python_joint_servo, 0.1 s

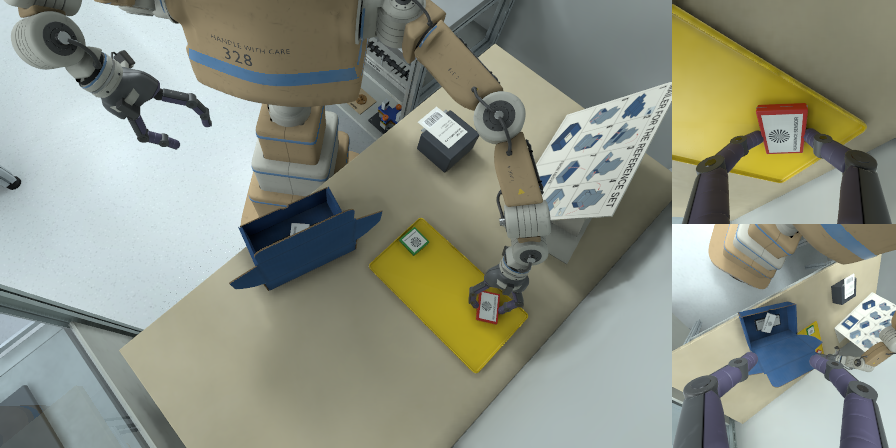R joints 139 17 -102 78 -69 59 56, 377 -58 1229, -7 48 -87, -40 79 47, 60, tips 0 -39 146, 0 38 147. L joints 85 53 -118 40 -40 25 -1, 508 597 820, 37 -3 -93, 7 100 0, 44, tips 0 30 145, 0 -31 146. Torso joints 490. Base. Camera 755 271 1860, -36 -7 -93, -16 99 -1
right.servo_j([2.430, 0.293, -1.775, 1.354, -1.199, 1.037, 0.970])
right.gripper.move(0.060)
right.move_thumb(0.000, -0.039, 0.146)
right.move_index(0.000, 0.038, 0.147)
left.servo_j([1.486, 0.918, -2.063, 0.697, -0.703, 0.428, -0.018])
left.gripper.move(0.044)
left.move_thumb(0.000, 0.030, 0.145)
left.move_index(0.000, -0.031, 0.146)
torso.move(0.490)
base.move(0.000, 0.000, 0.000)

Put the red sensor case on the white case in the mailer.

right.servo_j([2.430, 0.294, -1.774, 1.354, -1.200, 1.037, 0.970])
right.move_index(0.000, 0.039, 0.147)
left.servo_j([1.506, 0.928, -2.063, 0.720, -0.721, 0.416, -0.022])
left.gripper.move(0.029)
left.move_thumb(0.000, 0.012, 0.141)
left.move_index(0.000, -0.006, 0.139)
